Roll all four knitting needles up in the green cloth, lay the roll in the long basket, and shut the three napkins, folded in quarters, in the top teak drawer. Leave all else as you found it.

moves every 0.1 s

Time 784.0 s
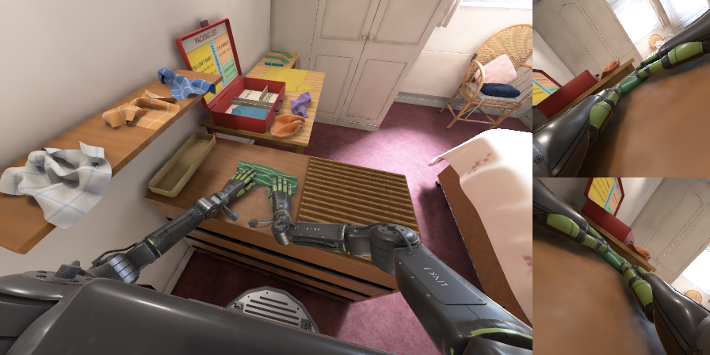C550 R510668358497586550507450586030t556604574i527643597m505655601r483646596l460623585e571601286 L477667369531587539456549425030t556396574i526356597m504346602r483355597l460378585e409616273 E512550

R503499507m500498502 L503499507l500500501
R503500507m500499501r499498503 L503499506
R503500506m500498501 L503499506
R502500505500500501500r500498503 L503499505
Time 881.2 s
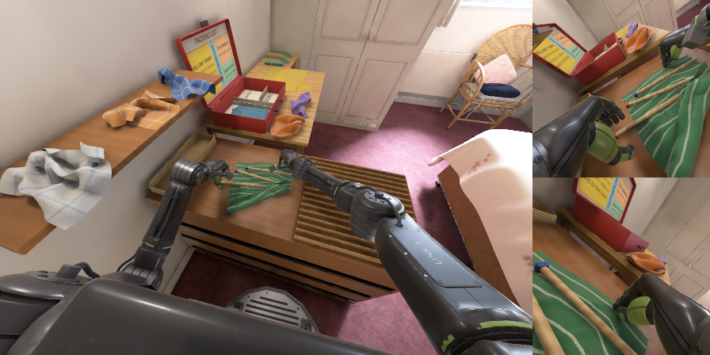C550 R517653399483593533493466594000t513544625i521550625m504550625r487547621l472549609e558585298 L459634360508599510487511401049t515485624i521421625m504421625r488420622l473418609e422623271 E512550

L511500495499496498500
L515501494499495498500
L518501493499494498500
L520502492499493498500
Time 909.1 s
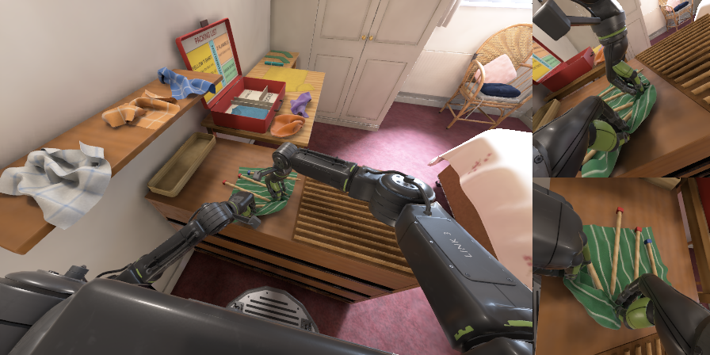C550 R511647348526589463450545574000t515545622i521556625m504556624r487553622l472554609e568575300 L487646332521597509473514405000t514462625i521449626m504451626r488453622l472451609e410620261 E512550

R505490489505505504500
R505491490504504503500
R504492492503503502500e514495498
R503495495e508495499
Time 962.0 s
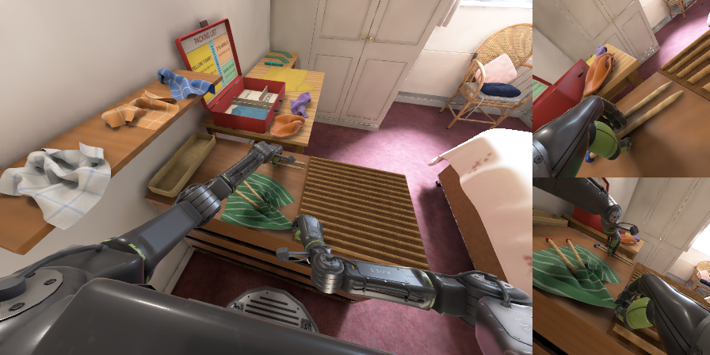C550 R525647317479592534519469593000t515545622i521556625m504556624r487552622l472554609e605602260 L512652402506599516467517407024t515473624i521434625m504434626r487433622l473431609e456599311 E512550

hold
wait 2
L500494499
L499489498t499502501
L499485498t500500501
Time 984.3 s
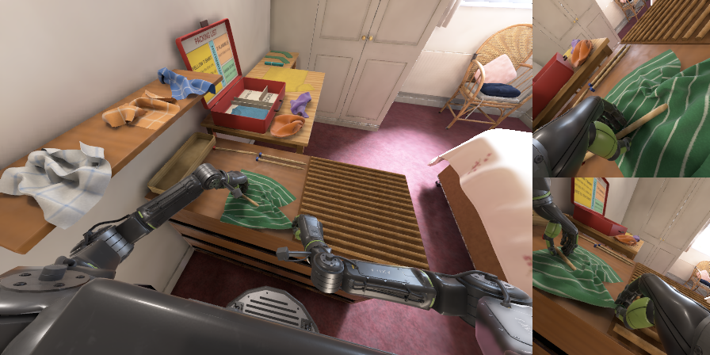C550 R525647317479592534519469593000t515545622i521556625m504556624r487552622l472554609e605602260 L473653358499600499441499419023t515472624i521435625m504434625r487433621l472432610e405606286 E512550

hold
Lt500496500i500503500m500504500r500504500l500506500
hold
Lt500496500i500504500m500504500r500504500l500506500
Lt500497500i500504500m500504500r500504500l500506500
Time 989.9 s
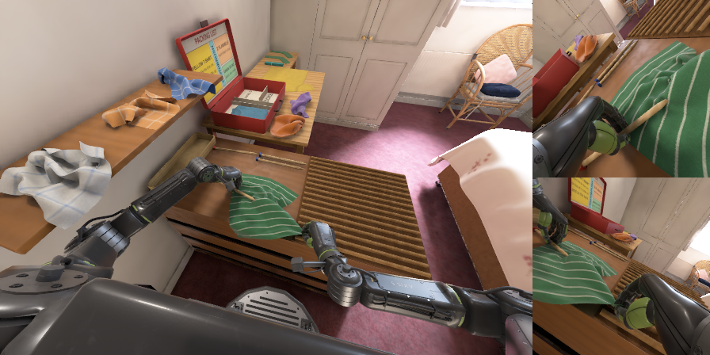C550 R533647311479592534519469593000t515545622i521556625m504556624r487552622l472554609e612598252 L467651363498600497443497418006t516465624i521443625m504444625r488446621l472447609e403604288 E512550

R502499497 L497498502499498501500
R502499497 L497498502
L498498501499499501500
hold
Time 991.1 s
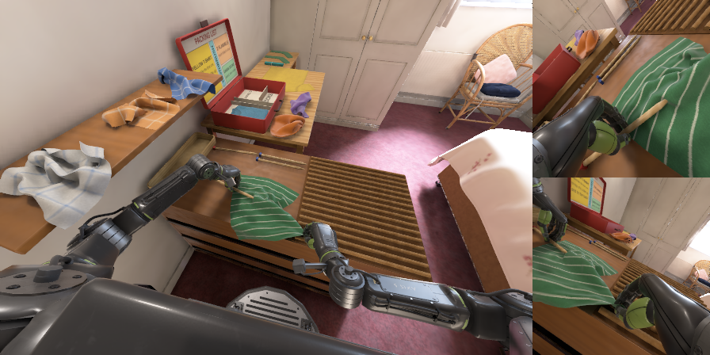C550 R534647310479592534519469593000t515545622i521556625m504556624r487552622l472554609e613598251 L465650365496600495444494417006t516465624i521443625m504444625r488446621l472447609e404603290 E512550

R500500497 L507491506501502505500
R500500497 L509490506500502506500
R501500497 L509489507500502507500
R501499496 L510488508501503507500
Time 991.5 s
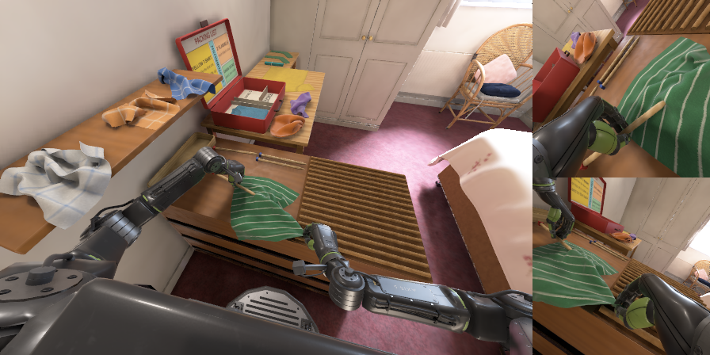C550 R534647310479592534519469593000t515545622i521556625m504556624r487552622l472554609e613598251 L469647368488599496443490419006t516465624i521443625m504444625r488446621l472447609e408602295 E512550

R500499496e501498502 L510487508501504508500
R500499496 L510487508501503508500
R500499497 L510487509501503508500
R500500497 L511487508501503507500
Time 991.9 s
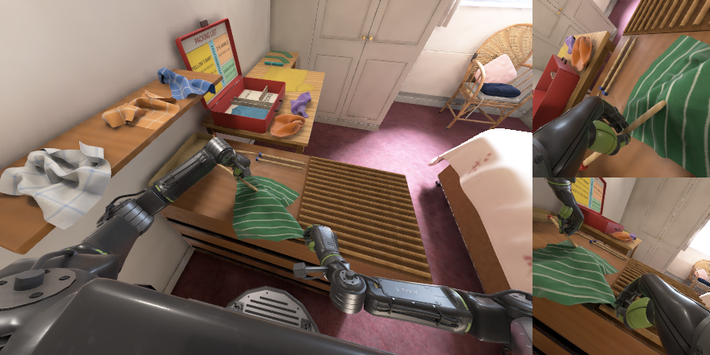C550 R534647308479592534519469593000t515545622i521556625m504556624r487552622l472554609e613598251 L472642372476597499440484422006t516465624i521443625m504444625r488446621l472447609e415600302 E512550

R500500497 L510488508501503507500
R500499497 L510489507501503507500
R500499497 L508490507501502506500
R500500497 L507491506501502505500
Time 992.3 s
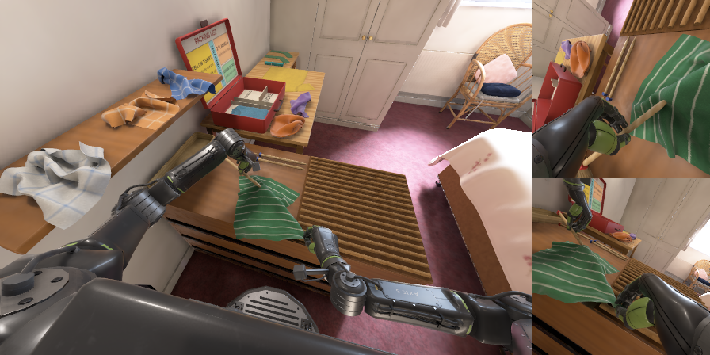C550 R534647307479592534519469593000t515545622i521556625m504556624r487552622l472554609e613598250 L476637376466594501439479424006t516465624i521443625m504444625r488446621l472447609e421597308 E512550

R500500497 L506492504500502504500
L504493503500501503500
L502496501500501502500
L501498500
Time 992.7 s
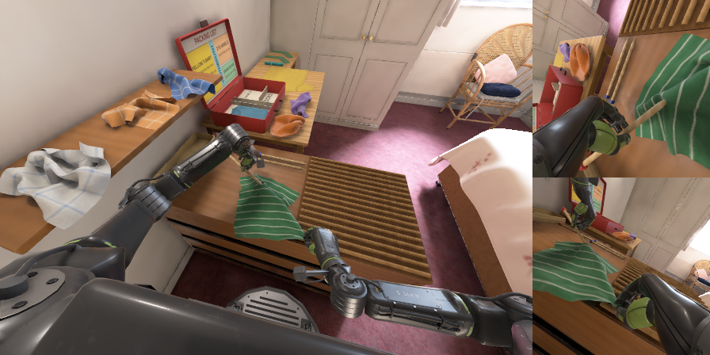C550 R534647307479592534519469593000t515545622i521556625m504556624r487552622l472554609e613598250 L478635377462592502438476425006t516465624i521443625m504444625r488446621l472447609e424595311 E512550

hold
hold
hold
hold
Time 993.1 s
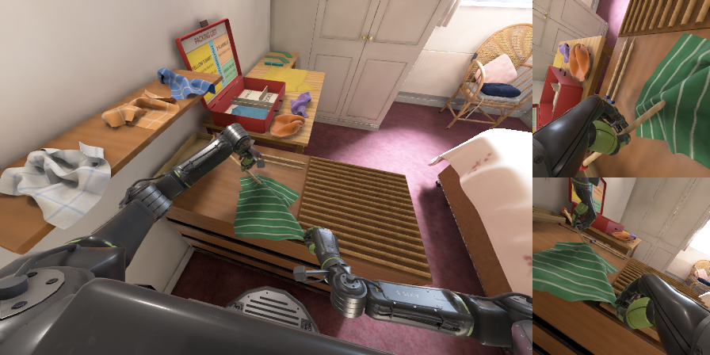C550 R534647307479592534519469593000t515545622i521556625m504556624r487552622l472554609e613598250 L478635377461592502438475425006t516465624i521443625m504444625r488446621l472447609e425595311 E512550

L501500500498500497500t502479492
L502501500495499494500
L503501500493499492500
L504501501492499491500
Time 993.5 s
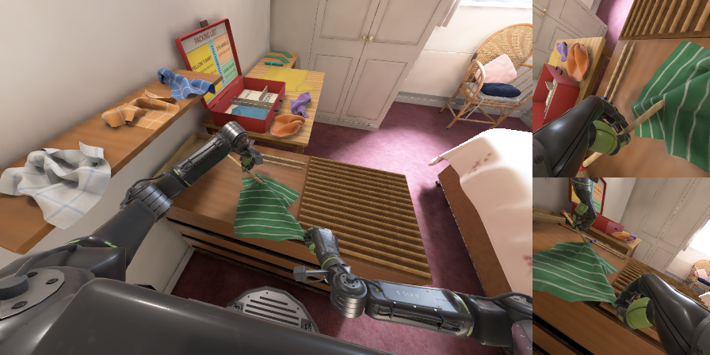C550 R534647307479592534519469593000t515545622i521556625m504556624r487552622l472554609e613598250 L479636377468595495437475426006t516464624i521443625m504444625r488446621l472447609e425595311 E512550

L505502501491500490500
L505503501490500489500
L505503502490499489500
L504502502491499489500
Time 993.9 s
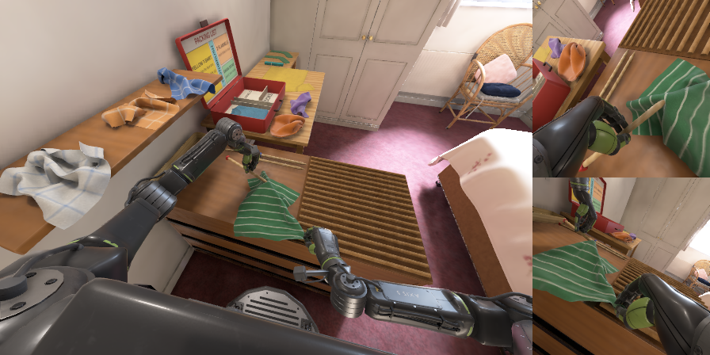C550 R534647307479592534519469593000t515545622i521556625m504556624r487552622l472554609e613598250 L482637378483597481434475430006t516464624i521443625m504444625r488446621l472447609e428595312 E512550

L504502502492499490500
L504502502493499492500
L503501502495500494500
L501500502497500496500
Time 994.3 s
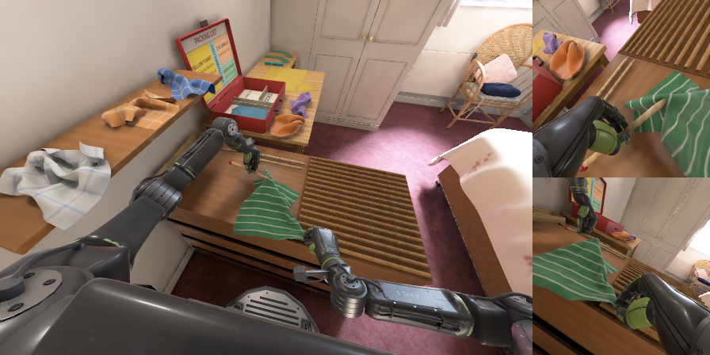C550 R534647307479592534519469593000t515545622i521556625m504556624r487552622l472554609e613598250 L484639378495596471431475432006t516464624i521443625m504444625r488446621l472447609e431594313 E512550

L500499504499500497500
L499498505
L497497507500500499500
L496497508501500499500
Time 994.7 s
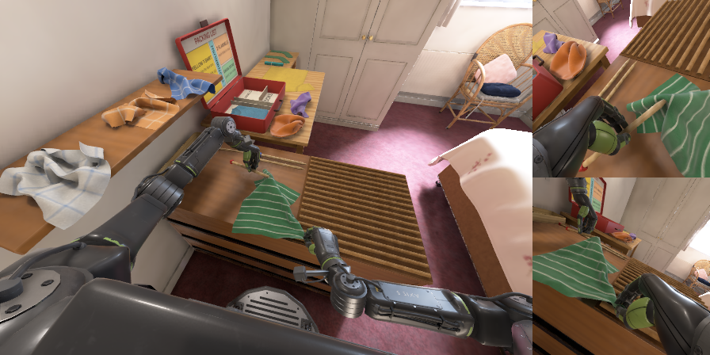C550 R534647307479592534519469593000t515545622i521556625m504556624r487552622l472554609e613598250 L484638381499595469430477432006t516464624i521443625m504444625r488446621l472447609e432593314 E512550

L495497509
L495497508501500499500
L496496507
L497497505501500500500
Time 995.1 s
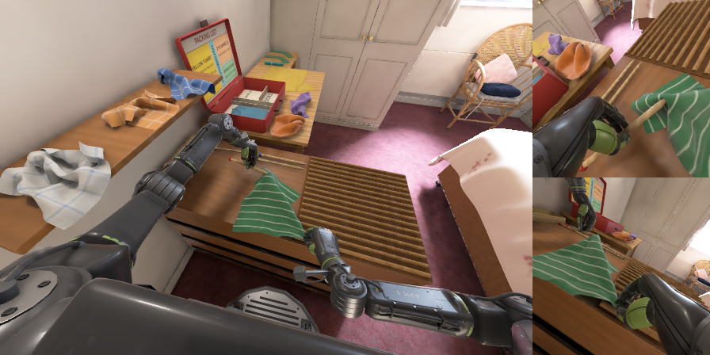C550 R534647307479592534519469593000t515545622i521556625m504556624r487552622l472554609e613598250 L482638384500595470430478432006t516464624i521443625m504444625r488446621l472447609e434591316 E512550

L498498503
L499499500501500500500
hold
hold
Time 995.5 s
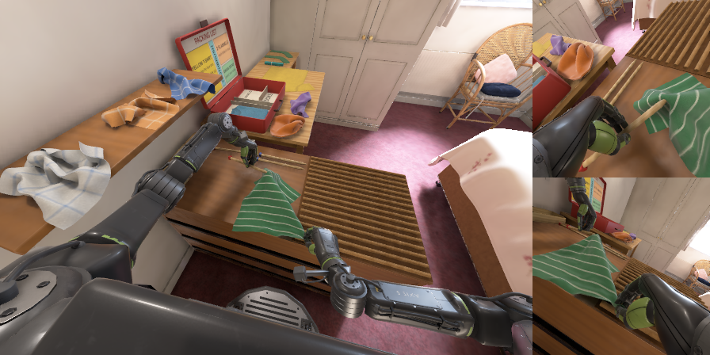C550 R534647307479592534519469593000t515545622i521556625m504556624r487552622l472554609e613598250 L481637386500596471430479432006t516464624i521443625m504444625r488446621l472447609e434590316 E512550

hold
hold
L499499499
hold
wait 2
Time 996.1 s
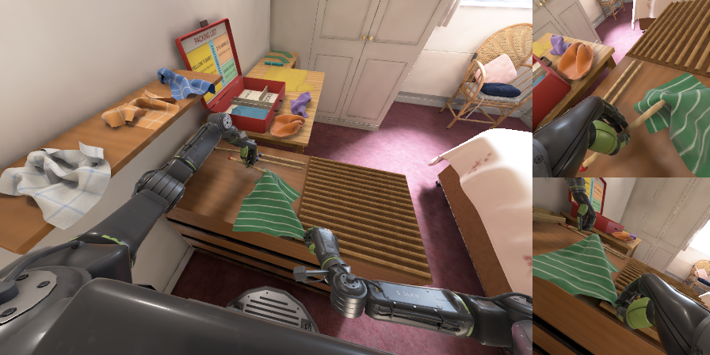C550 R534647307479592534519469593000t515545622i521556625m504556624r487552622l472554609e613598250 L481638386500596471430479432006t516464624i521443625m504444625r488446621l472447609e433590316 E512550

hold
hold
hold
L499500502501499499500
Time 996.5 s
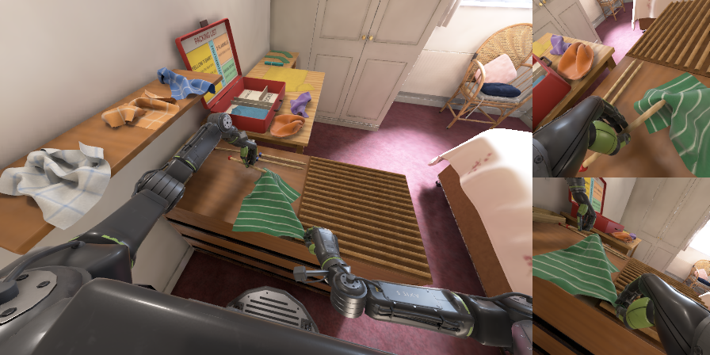C550 R534647307479592534519469593000t515545622i521556625m504556624r487552622l472554609e613598250 L481638386500596471430479432006t516464624i521443625m504444625r488446621l472447609e433590316 E512550

L498500504502499499500
L497500506503500499500
L497500507504500499500
L497501508504499499500
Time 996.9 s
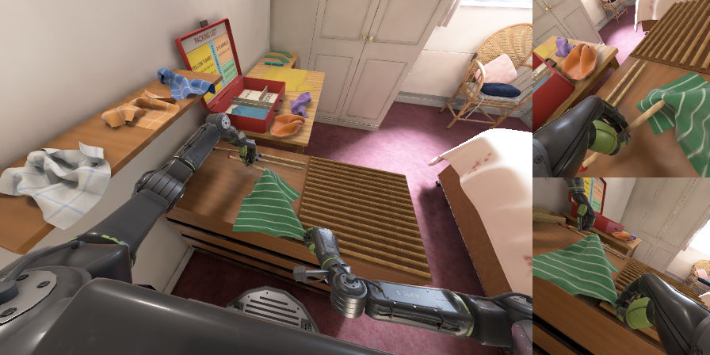C550 R534647307479592534519469593000t515545622i521556625m504556624r487552622l472554609e613598250 L480638389501597475430483431006t516464624i521443625m504444625r488446621l472447609e433590316 E512550

L496501509504499499500
L496501510504499498500
L496501510505499498500
L496501510505499498500
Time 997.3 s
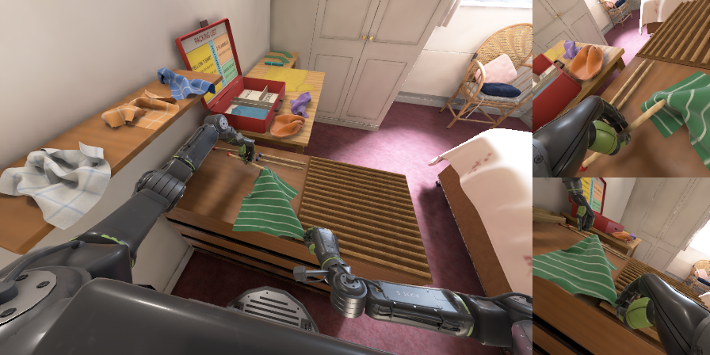C550 R534647307479592534519469593000t515545622i521556625m504556624r487552622l472554609e613598250 L479639393504598481431489429006t516464624i521443625m504444625r488446621l472447609e434590316 E512550

L496501511506499499500
L496501512506499499500
L496502511505499498500
L496502511505499498500
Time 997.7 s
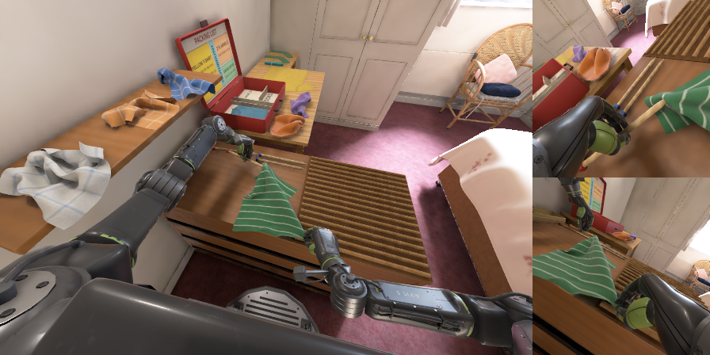C550 R534647307479592534519469593000t515545622i521556625m504556624r487552622l472554609e613598250 L477641399507599489432496427006t516464624i521443625m504444625r488446621l472447609e435590317 E512550

L495501511506499498500
L495501511506499498500
L495502510505499499500
L496501510505499499500
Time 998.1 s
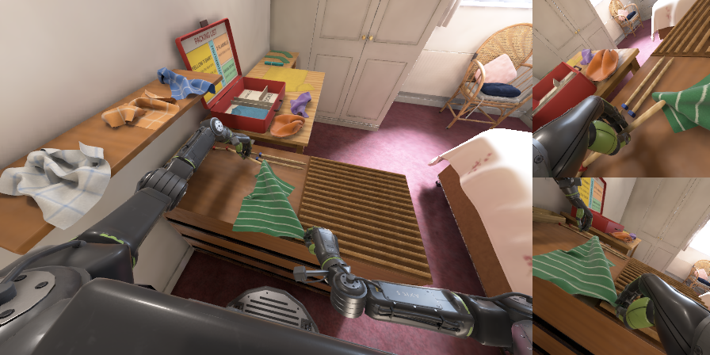C550 R534647307479592534519469593000t515545622i521556625m504556624r487552622l472554609e613598250 L475642404509600497432504426006t516464624i521443625m504444625r488446621l472447609e436589317 E512550

R500499499 L497501510505499498500
L497501509504499498500
L497501508504499499500
L497500507504499499500
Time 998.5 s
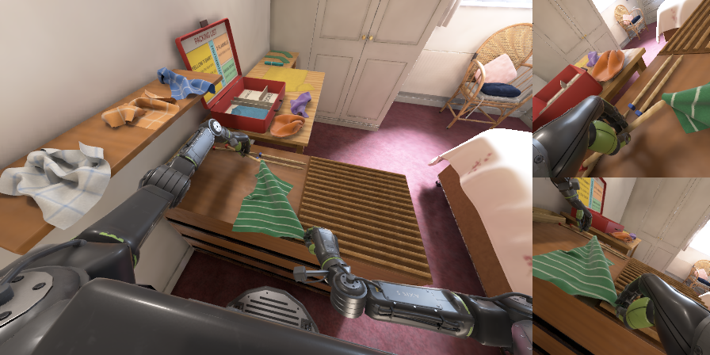C550 R534647307479592534519469593000t515545622i521556625m504556624r487552622l472554609e613598249 L474643409512599503434510426006t516464624i521443625m504444625r488446621l472447609e438588318 E512550

L498500505503499499500
L498500504502500499500
L499500503502500499500
L499499502t501480493r499501500
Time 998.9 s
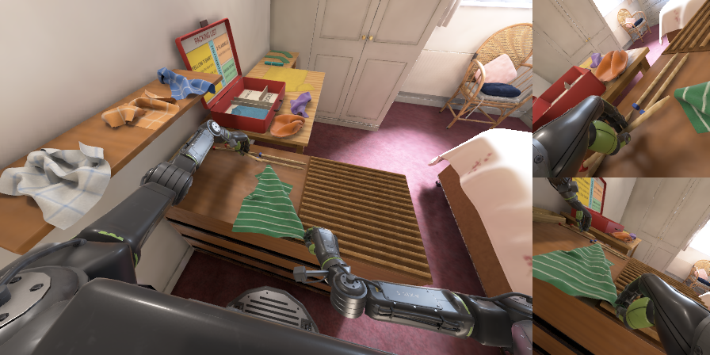C550 R534647306479592534519469593000t515545622i521556625m504556624r487552622l472554609e613598249 L473644411513599507434514426006t516464624i521443625m504444625r488446621l472447609e440586319 E512550

hold
hold
hold
L495500500501496500500
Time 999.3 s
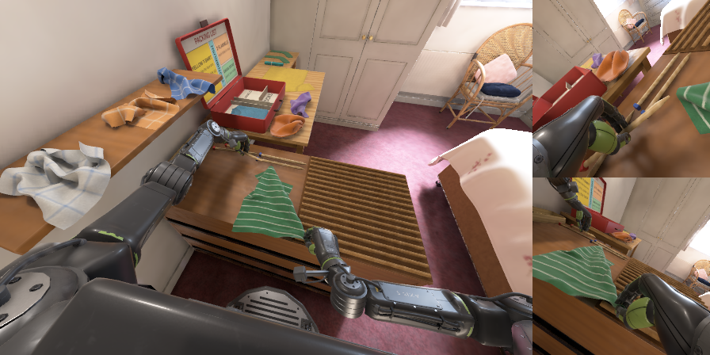C550 R534647306479592534519469593000t515545622i521556625m504556624r487552622l472554609e613598249 L473644412513599507434514426006t516464625i521443625m504444625r487446621l472447609e440586319 E512550

L490501501502492500500
L486502501503489500500
L484502501504488500500
L483502501505487500500
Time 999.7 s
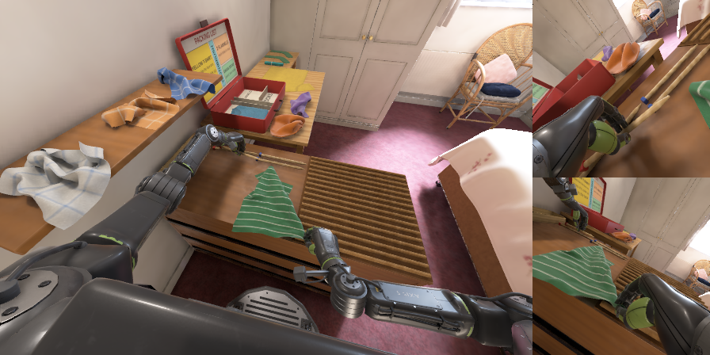C550 R534647306479592534519469593000t515545622i521556625m504556624r487552622l472554609e613598249 L468645413512598513446517418006t516464625i521443625m504444625r487446621l472447609e434592315 E512550

L484502502505488500500
L487503502503490500500
L489504502503491500500
L492505501502494500500
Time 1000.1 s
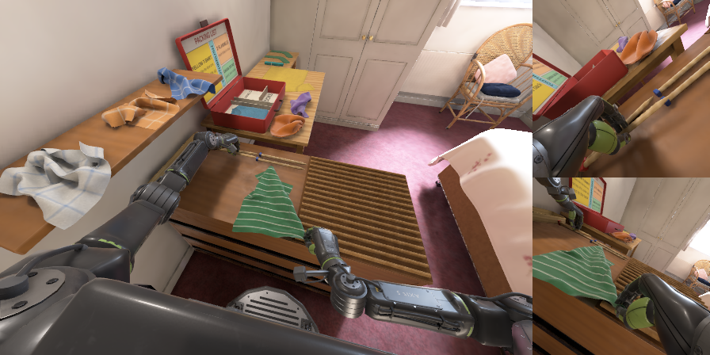C550 R534647307479592534519469593000t515545622i521556625m504556624r487552622l472554609e613598250 L462646414509598519459522412006t516464625i521443625m504444625r487446621l472447609e430597311 E512550

L493506501501496500500
L495506502501497499500
L496508501501498500500
L497507501501498500500
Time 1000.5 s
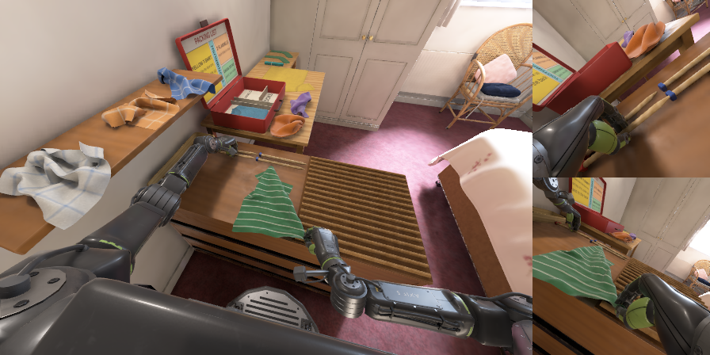C550 R534647307479592534519469593000t515545622i521556625m504556624r487552622l472554609e613598250 L459650416509597522465524410006t516464625i521443625m504444625r487446621l472447609e431597311 E512550

L497505501
Lt500480492r501502499
hold
hold
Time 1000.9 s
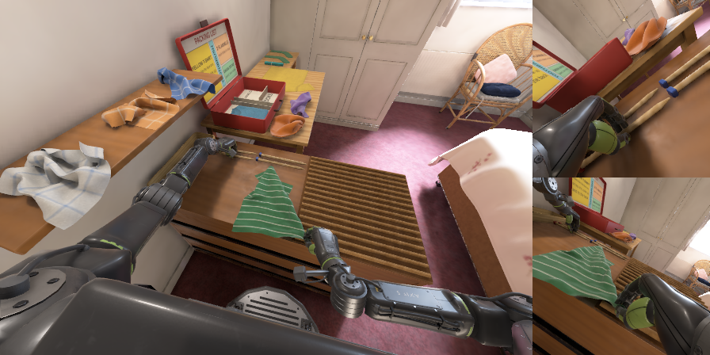C550 R534647307479592534519469593000t515545622i521556625m504556624r487552622l472554609e613598250 L458652416508597522466524409006t516464624i521443625m504444625r487446621l472447609e431597311 E512550

hold
L500499499t500485495i499508497m500505498r500501499
Lt500495498i500503499m500502499r500501500
Lt500501500i500499500m500499500r500499500l500499500
Lt500503500i500497500m500497500r500497500l500496500
Lt500504500i500495500m500495500r500496500l500494500
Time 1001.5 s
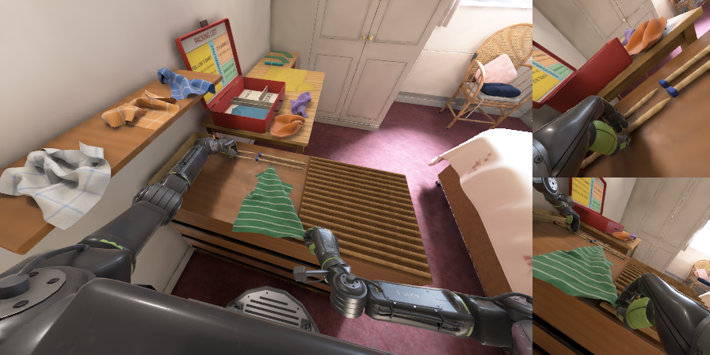C550 R534647307479592534519469593000t515545622i521556625m504556624r487552622l472554609e613598250 L458652416508597522466524409009t516466625i521441626m504443626r487445621l472447609e431597311 E512550

Lt499507500i500492500m500492500r500491500l500488500
Lt499507500i500495500m500494500r500491500l500491500
Lt499506500l500492500
Lt499505500
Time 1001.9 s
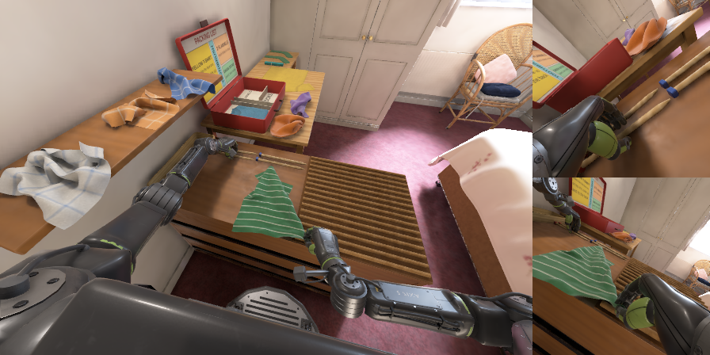C550 R534647307479592534519469593000t515545622i521556625m504556624r487552622l472554609e613598250 L458652416509597522466524409021t515471624i521434625m504435625r487436621l472435609e431597311 E512550

hold
hold
hold
Lt499502501
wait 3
L500496497
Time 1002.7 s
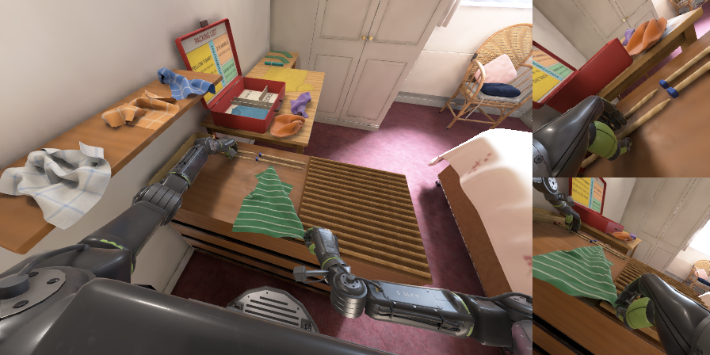C550 R534647307479592534519469593000t515545622i521556625m504556624r487552622l472554609e613598250 L458652416508597522466524409023t515473624i521434625m504435625r487434621l472432609e431597311 E512550

L500492496t500502501
L500487496t500499500
L501485495
L501486493t500498500e488501495
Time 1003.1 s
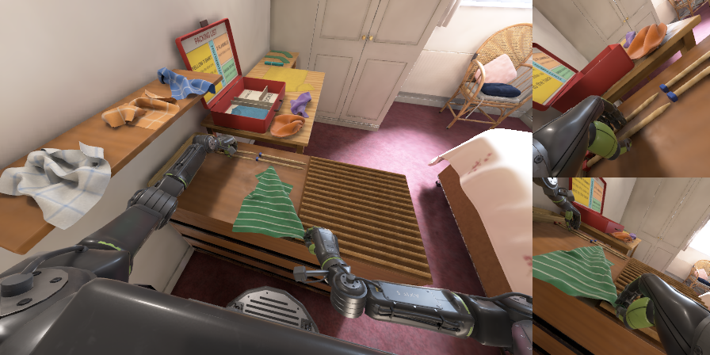C550 R534647307479592534519469593000t515545622i521556625m504556624r487552622l472554609e613598250 L459647414508597523466524409024t515473625i521434625m504435625r487434621l472432609e428598309 E512550

L501487491t501500500i500498500m500498500r500498500l500498500
L505489487500499500500t500501500
L510490483499498500500t500503500i500497500m500497500r500497500l500497500
R500499499 L518491476498498500500
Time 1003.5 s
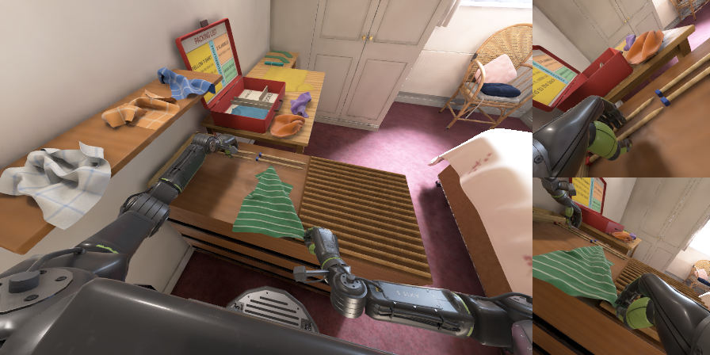C550 R534647307479592534519469593000t515545622i521556625m504556624r487552622l472554609e614598250 L461643409508597522467523409027t515474625i521432625m504432625r487432621l472430609e423601306 E512550

L524491470498497501500t500503500i500497500m500497500r500496500l501497500
L528492465498496501500
L530492461498495501500t500503500i500497500m500497500r500497500l500496500
L529493459497496501500
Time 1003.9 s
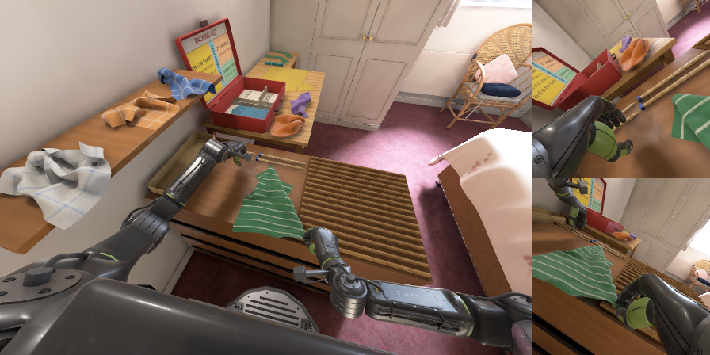C550 R534647307479592534519469593000t515545622i521556625m504556624r487552622l472554609e613598250 L474639392505598520473520406034t515478625i521429625m504429625r487428621l472426609e423608298 E512550

L527494459497497500500t500504500i500497500m500496500r500497500l500497500
L522495461498497500500l500498500
L516496463498498500500t500504500i500496500m500496500r500496500l500497500
L510497465499500500500
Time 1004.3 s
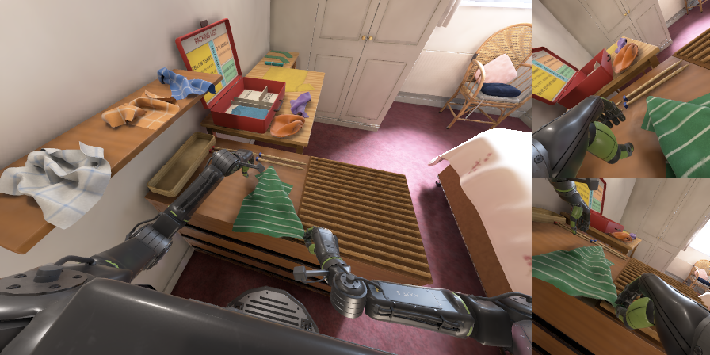C550 R534647307479592534519469593000t515545622i521556625m504556624r487552622l472554609e613598250 L482637376505598518477518404042t514482625i521425625m504424626r487424621l472422609e424614291 E512550

L505497466501500500500t500504500i500496500m500497500r500496500l500496500
L501497465502500499500
L500497464503501498500t501504500i500497500m500497500r500496500l500496500
L499497464505501497500
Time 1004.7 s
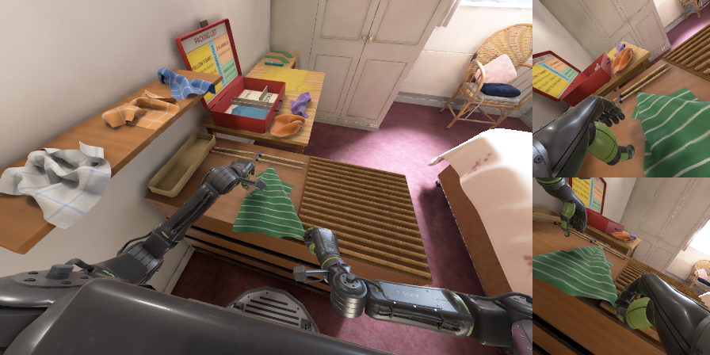C550 R534647307479592534519469593000t515545622i521556625m504556624r487552622l472554609e613598250 L483636361507597522477523405050t515486625i521421625m504421626r487420621l472418609e420618281 E512550

L498497464506501497500t500504500i500496500m500496500r500497500l500497500
L497497464506501497500
L495498465506500497500t500504500i500496500m500496500r500497500l500497500e482501466
L494499468506500497500
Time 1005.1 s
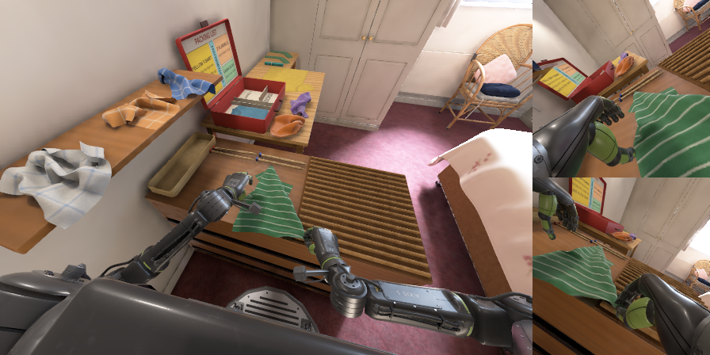C550 R534647307479592534519469593000t515545622i521556625m504556624r487552622l472554609e613598250 L481635348511595530478532408057t515489625i521417625m504417626r487417621l472415609e413620266 E512550

L493500470506501497500
L492502471506502497500
L491503471507502497500
L489506471507503496500
